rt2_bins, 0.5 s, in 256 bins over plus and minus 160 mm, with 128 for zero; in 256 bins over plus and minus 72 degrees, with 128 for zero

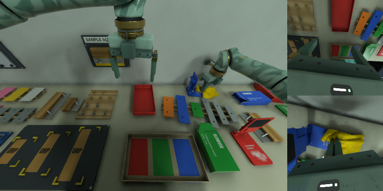R 661 -363 846, 10 7 -99, 42 -91 -2, 3. L 484 35 1057, 0 0 -100, -15 -99 0, 110. Base. Camera 208 1 1238, 71 1 -71, 1 -100 0

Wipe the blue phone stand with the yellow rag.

0 123 138 128 128 128 128 242 128 128 128 128 128 128 0 128 128 128
